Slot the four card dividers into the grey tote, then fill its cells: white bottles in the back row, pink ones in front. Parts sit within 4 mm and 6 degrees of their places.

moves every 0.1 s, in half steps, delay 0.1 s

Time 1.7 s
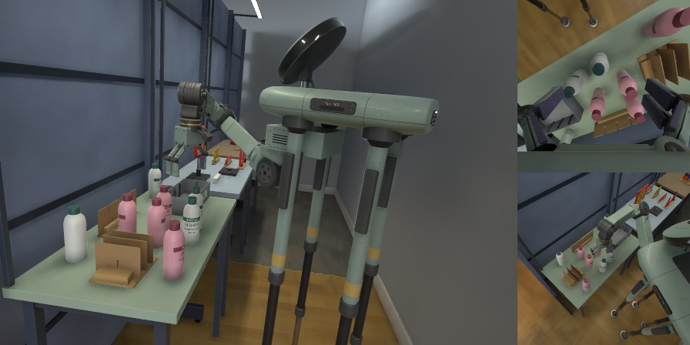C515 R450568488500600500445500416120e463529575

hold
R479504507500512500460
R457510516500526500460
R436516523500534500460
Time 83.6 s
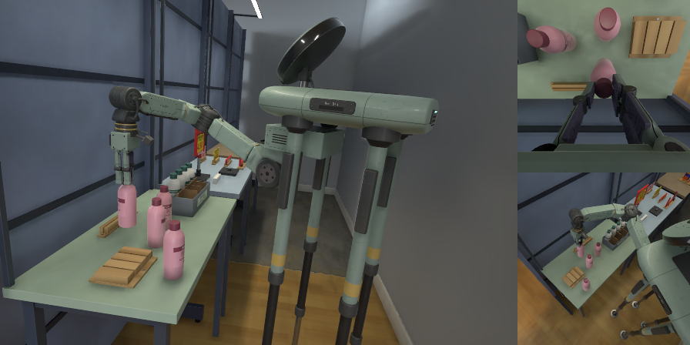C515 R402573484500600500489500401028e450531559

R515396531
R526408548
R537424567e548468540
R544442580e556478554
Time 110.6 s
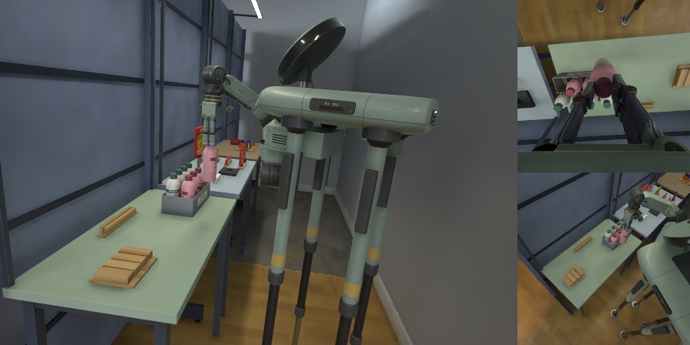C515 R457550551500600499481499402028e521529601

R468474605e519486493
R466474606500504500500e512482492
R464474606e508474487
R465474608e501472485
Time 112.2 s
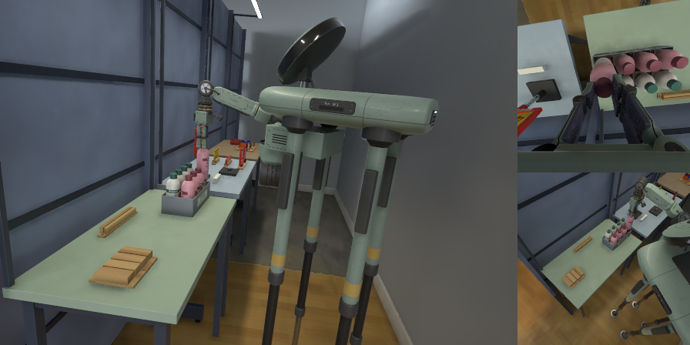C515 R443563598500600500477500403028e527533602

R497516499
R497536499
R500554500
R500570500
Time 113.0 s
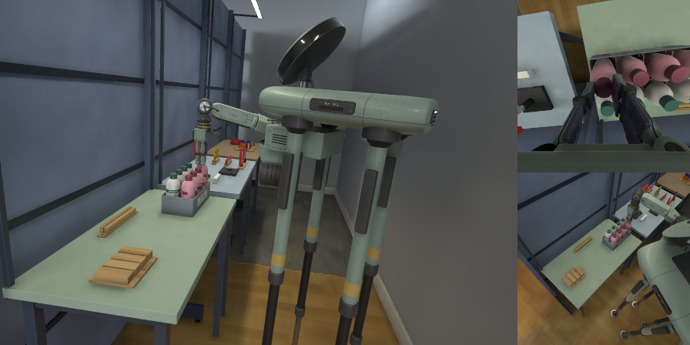C515 R442584598500600500477500403028e530542606

R500522500
hold
hold
R502500499
hold
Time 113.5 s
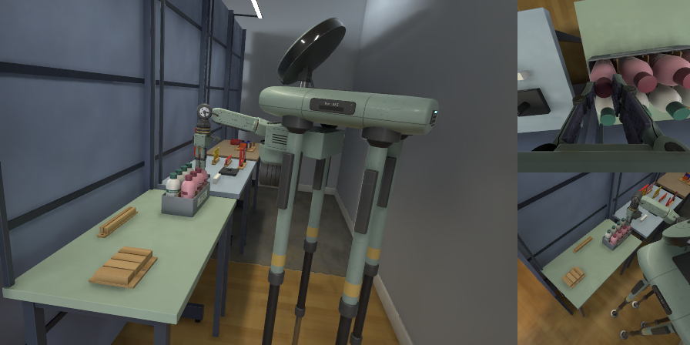C515 R442588598500600500477500403028e530545606

R500502500500500500518
R500500500
R500498500
R500492500
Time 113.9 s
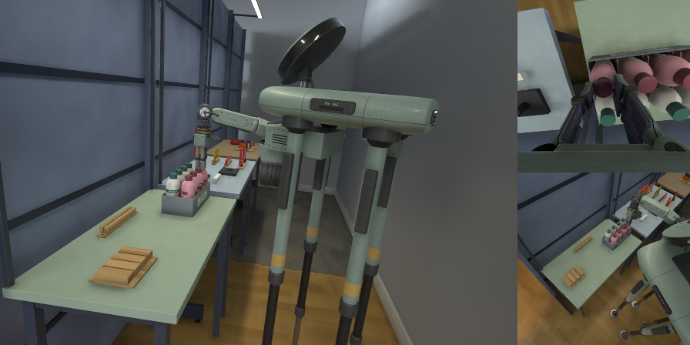C515 R442588598500600500477500403035e530546606

R500484500
R500468500
R502448499500500500534e497468491
R516426498
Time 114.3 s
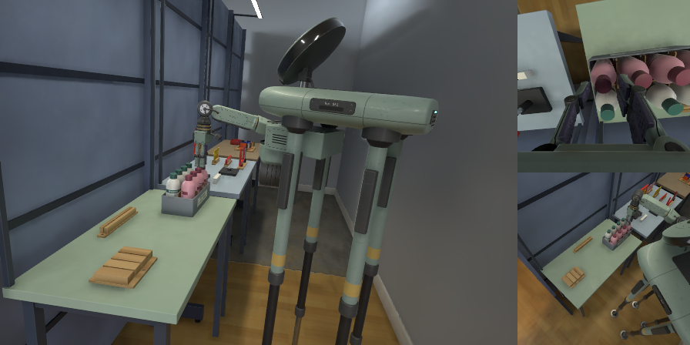C515 R442583598500600500477500403047e530544606

R538414495
R568432493
R586460490
R580484492
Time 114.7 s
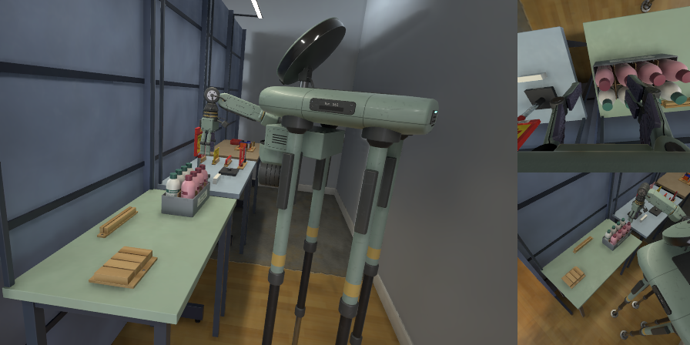C515 R452569597500600501477500403078e535537603

R556496495
R530502496
hold
hold
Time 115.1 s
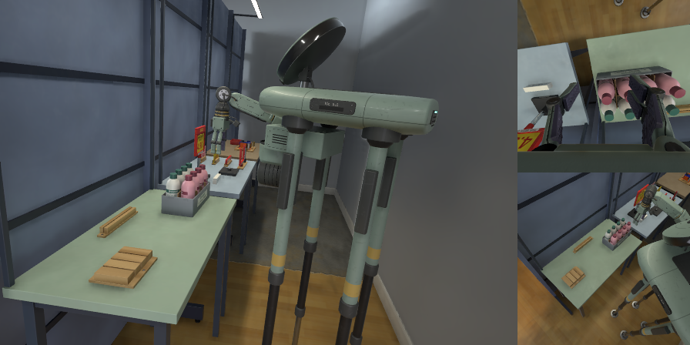C515 R462567596500600500477500403080e547538601

hold
hold
hold
hold
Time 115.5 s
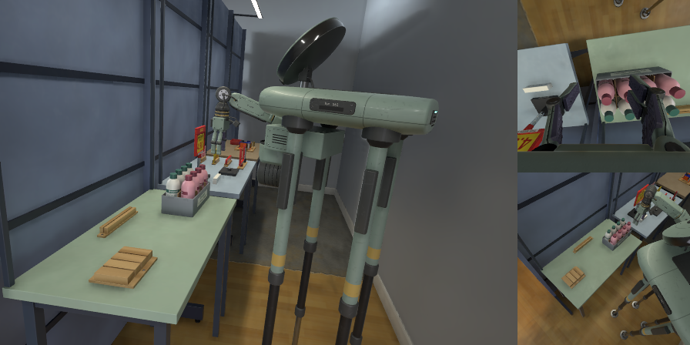C515 R462568596500600500477500403080e547538601

hold
hold
hold
hold
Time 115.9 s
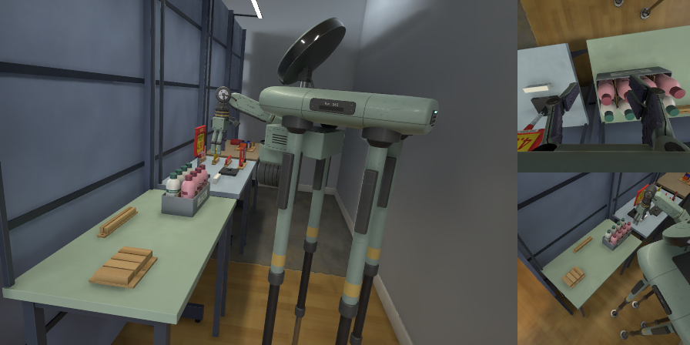C515 R462568596500600500477500403080e547538601

done
